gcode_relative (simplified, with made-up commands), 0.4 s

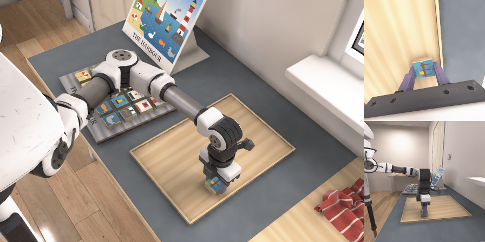R 594 -230 30, 0 0 -100, -8 -100 0, 44. Base. Camera 100 -552 982, 47 44 -76, 71 -71 3

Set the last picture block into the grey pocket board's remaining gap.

G91 G1 X0.0 Y0.1 Z20.0 A0.0 B0.0 C0.0 S34.0
